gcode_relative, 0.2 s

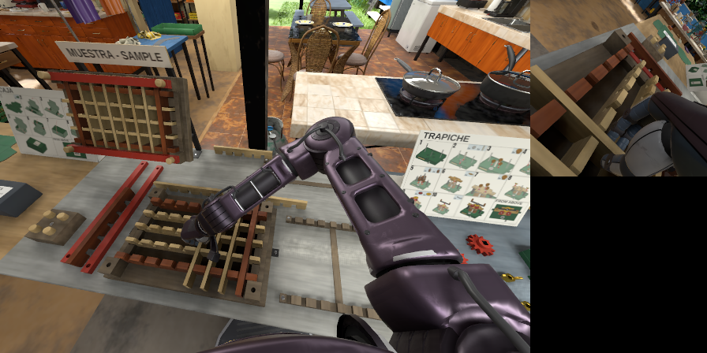R 353 150 71, 6 -4 -100, 23 97 -2, 10, tips 12 27 105, 20 50 105, 5 49 105, -9 36 47, -18 35 43. Base. Camera 128 -11 604, 64 -8 -76, -12 -99 0

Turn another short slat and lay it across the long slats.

G91 G1 X1.6 Y-1.3 Z23.9 A0.0 B0.1 C-0.5 S21.0
M100 (thumb) -0.1 -2.9 -0.1
M100 (index) 0.0 3.3 0.2
M100 (middle) 0.0 4.3 0.2
M100 (ring) 0.2 0.6 3.3
M100 (little) 0.5 -2.2 2.5
